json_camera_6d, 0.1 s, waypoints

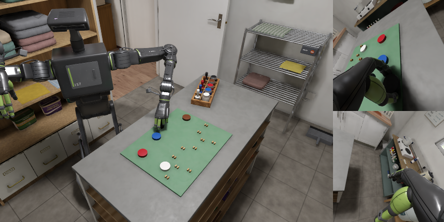R -595 -20 878, 0 78 62, 34 59 -74, 96, tips 15 -12 123, 21 106 124, 4 106 125, -13 107 122, -28 104 102. L -39 79 1328, 1 78 62, 24 -60 76, 51, tips 15 -13 124, 24 -80 125, 6 -80 125, -10 -40 66, -21 -39 60. Base. Camera 908, 0 -78 -62
{"right": {"position": [-0.595, -0.020, 0.878], "rotation": [0.942, -0.209, 0.263, 0.336, 0.586, -0.737], "gripper": 0.096, "thumb": [0.015, -0.012, 0.123], "index": [0.021, 0.106, 0.124], "middle": [0.004, 0.106, 0.125], "ring": [-0.013, 0.107, 0.122], "little": [-0.028, 0.104, 0.102]}, "left": {"position": [-0.039, 0.079, 1.328], "rotation": [-0.972, -0.141, 0.189, 0.236, -0.604, 0.761], "gripper": 0.051, "thumb": [0.015, -0.013, 0.124], "index": [0.024, -0.080, 0.125], "middle": [0.006, -0.080, 0.125], "ring": [-0.010, -0.040, 0.066], "little": [-0.021, -0.039, 0.060]}, "base": [0.000, 0.000, 0.000]}

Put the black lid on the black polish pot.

{"right": {"position": [-0.595, -0.020, 0.878], "rotation": [0.942, -0.209, 0.263, 0.336, 0.585, -0.738], "gripper": 0.096, "thumb": [0.015, -0.012, 0.123], "index": [0.021, 0.106, 0.124], "middle": [0.004, 0.106, 0.125], "ring": [-0.013, 0.107, 0.122], "little": [-0.028, 0.104, 0.102]}, "left": {"position": [-0.039, 0.079, 1.331], "rotation": [-0.972, -0.147, 0.182, 0.234, -0.600, 0.765], "gripper": 0.043, "thumb": [0.015, -0.017, 0.124], "index": [0.024, -0.076, 0.125], "middle": [0.006, -0.075, 0.125], "ring": [-0.010, -0.040, 0.066], "little": [-0.022, -0.039, 0.059]}, "base": [0.000, 0.000, 0.000]}
